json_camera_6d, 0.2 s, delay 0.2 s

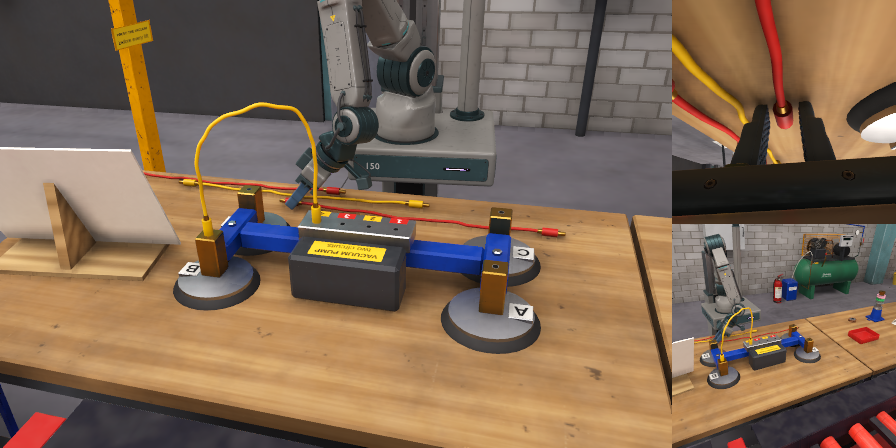R -86 -52 1308, -55 61 57, -32 48 -82, 24. Base. Camera 606, -4 -87 -49
{"arm": {"position": [-0.086, -0.052, 1.308], "rotation": [0.771, 0.633, 0.073, -0.318, 0.482, -0.816], "gripper": 0.024}, "base": [0.000, 0.000, 0.000]}

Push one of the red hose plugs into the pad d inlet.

{"arm": {"position": [-0.086, -0.048, 1.310], "rotation": [0.774, 0.629, 0.074, -0.317, 0.485, -0.815], "gripper": 0.005}, "base": [0.000, 0.000, 0.000]}
